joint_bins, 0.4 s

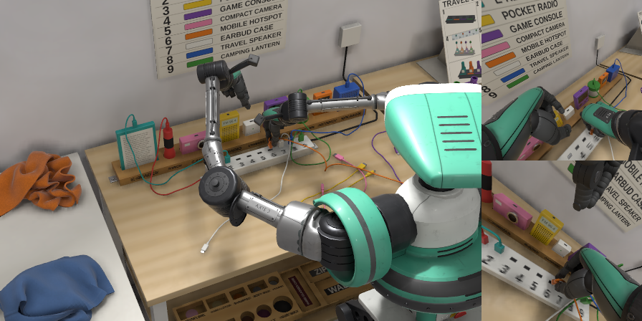R joints 101 3 -100 64 58 -65 73, 649 78 69, 3 1 -100, 100 -1 3, 0, tips 11 34 126, 19 51 125, 7 45 63, -10 43 56, -22 42 51. L joints 88 34 -54 64 85 -72 11, 679 145 211, -14 -39 -91, -94 34 0, 13, tips 15 -27 124, 15 -67 125, 7 -44 74, -10 -41 66, -21 -39 60. Torso joints 199. Base. Camera -653 768 1324, 67 -31 -67, -41 -91 1

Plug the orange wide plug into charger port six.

128 128 128 127 128 128 128 0 127 127 129 128 128 128 128 128 128 128 128 128 128 128 128 128 128 128 128 128 128 128 35 128 128 128 128 128 128 128 128 128 128 128 128 128 128 128 128 128 128 128
